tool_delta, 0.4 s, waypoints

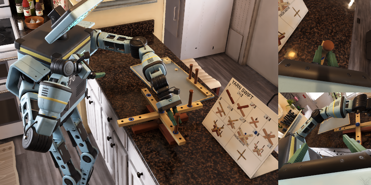R -199 799 1339, 51 40 76, 66 39 -65, 110. L 189 1051 1240, 39 68 -62, -85 1 -53, 17. Base. Camera 1209, 0 58 82, 100 -1 0

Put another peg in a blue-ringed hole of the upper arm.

R500500500 L494500506500500500483 B500500500
